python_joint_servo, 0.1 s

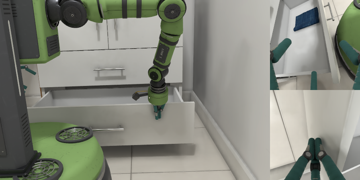R joints 20 95 -81 108 -144 15 -64, 284 -483 227, 34 0 -94, 81 50 29, 2. L joints -5 50 -20 132 80 -56 136, 330 78 377, 15 -81 -57, -98 -19 1, 102. Torso joints 227. Camera -834 -407 668, 96 2 -27, 1 -100 -4
right.servo_j([0.344, 1.666, -1.415, 1.885, -2.522, 0.265, -1.113])
right.gripper.move(0.002)
left.servo_j([-0.087, 0.873, -0.354, 2.296, 1.395, -0.979, 2.376])
left.gripper.move(0.102)
torso.move(0.227)

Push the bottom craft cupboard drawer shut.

right.servo_j([0.352, 1.581, -1.299, 1.795, -2.278, 0.315, -1.357])
right.gripper.move(0.000)
left.servo_j([-0.085, 0.872, -0.355, 2.295, 1.394, -0.980, 2.378])
